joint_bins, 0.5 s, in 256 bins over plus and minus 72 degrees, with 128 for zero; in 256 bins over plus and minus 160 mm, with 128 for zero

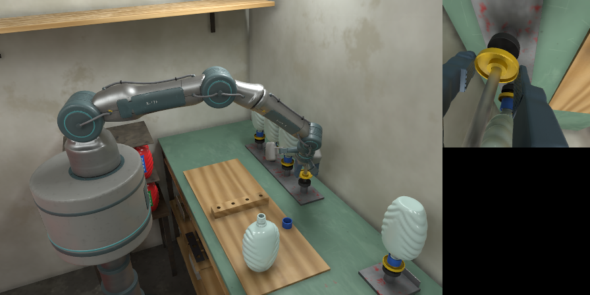R joints 13 77 52 34 53 -106, 768 -54 103, 13 43 -90, -95 30 0, 56. Torso joints 357. Base. Camera 104 -1009 867, 29 82 -49, 93 -36 -5

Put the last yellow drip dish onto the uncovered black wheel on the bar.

128 131 126 128 127 127 132 128 128 128 128
